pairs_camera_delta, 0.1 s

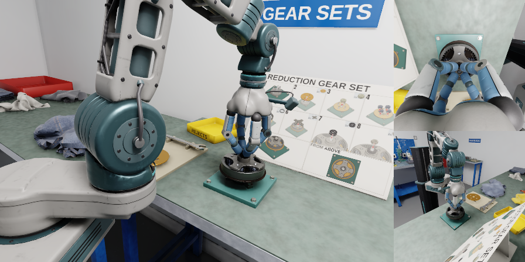R 124 43 631, -4 93 36, -99 2 -16, 14, tips 0 -17 158, 16 0 158, 0 17 157, -16 0 157. Base. Camera 371, 4 -93 -36

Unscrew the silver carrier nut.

position x=+0 y=+0 z=+0 rotation rx=+0.0 ry=+0.5 rz=+0.2 grip=+4 thumb thumb_x=+0 thumb_y=-3 thumb_z=+0 index index_x=+3 index_y=+0 index_z=+0 middle middle_x=+0 middle_y=+3 middle_z=+0 ring ring_x=-3 ring_y=+0 ring_z=+0 | base forward=+0 left=+0 turn_left=+0.0
